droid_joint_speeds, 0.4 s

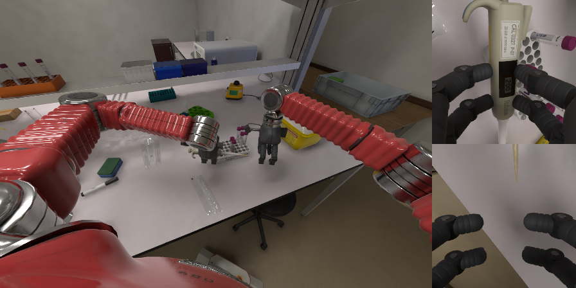R joints 81 5 -81 71 83 -103 52, 508 14 1035, -15 -10 -98, 96 23 -17, 34, tips 18 -25 131, 18 25 130, -18 25 131, -18 -25 130. L joints 78 52 -90 134 45 -95 -80, 453 220 1034, 51 17 -84, 81 26 53, 18, tips 18 16 145, 18 -18 146, -18 -17 146, -18 17 146. Torso joints 539. Camera 93 34 1467, 65 30 -69, 42 -91 0

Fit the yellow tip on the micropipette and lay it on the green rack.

[0.20, 0.15, -0.14, 0.05, 0.22, 0.05, -0.07, 0.71, 0.000, 0.000, 0.000, 0.000, 0.000, 0.000, 0.000, 0.000, 0.000, 0.000, 0.000, 0.000, 0.31, 0.14, 0.24, -0.27, 0.39, -0.15, -0.21, 0.97, 0.000, 0.000, 0.000, 0.000, 0.000, 0.000, 0.000, 0.000, 0.000, 0.000, 0.000, 0.000, -0.005]
